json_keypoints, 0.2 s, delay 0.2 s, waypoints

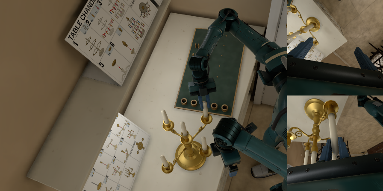R 376 -198 336, 6 49 -87, -99 11 0, 17. L 398 122 582, 0 0 -100, 0 100 0, 110. Base. Camera 525 443 1626, 7 -52 -85, -95 22 -21
{"right": {"points": [369.1, -257.0, 440.6, 394.5, -200.0, 336.5, 357.3, -195.9, 336.3]}, "left": {"points": [398.3, 122.0, 701.6, 398.3, 186.9, 581.6, 398.4, 56.9, 581.7]}, "base": [0.0, 0.0, 0.000]}

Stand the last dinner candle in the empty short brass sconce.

{"right": {"points": [369.3, -257.6, 426.3, 386.1, -199.1, 322.4, 365.8, -196.9, 322.4]}, "left": {"points": [398.4, 122.2, 702.4, 398.4, 187.1, 582.3, 398.5, 57.1, 582.4]}, "base": [-0.5, 0.0, 0.000]}
